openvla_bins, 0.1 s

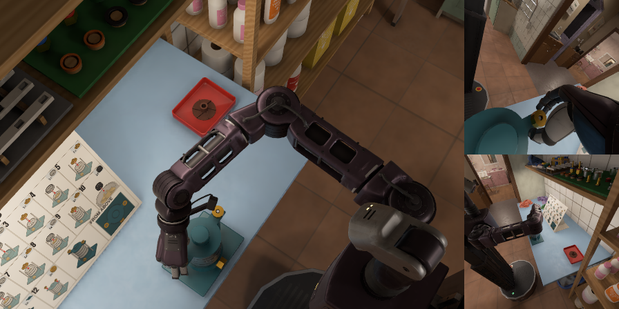R -109 229 1138, 0 41 91, -6 91 -40, 31, tips 12 17 104, 20 61 105, 5 61 105, -8 34 55, -18 33 50. Base. Camera 1305, 1 -41 -91

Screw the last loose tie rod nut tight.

128 128 127 128 112 92 99 128 128 128 128 128 128 128 128 128 128 128 128 128 128 128 128 128 128
